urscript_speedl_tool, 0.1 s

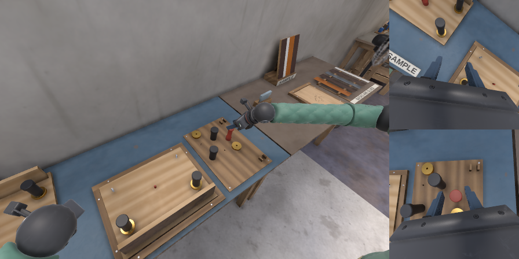R 218 676 662, -45 79 42, 68 0 73, 50. L -353 558 152, -45 84 29, 54 0 84, 56. Base. Camera 795, 2 74 68, 100 -3 0

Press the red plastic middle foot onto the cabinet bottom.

speedl(in_tool([-0.043, 0.001, 0.054, 0.00, 0.00, 0.00]), a=5) # right
rq_move(140) # right
speedl(in_tool([0.000, 0.000, 0.000, 0.00, 0.00, 0.00]), a=5) # left
rq_move(125) # left
set_base([0.000, 0.000, 0.00])
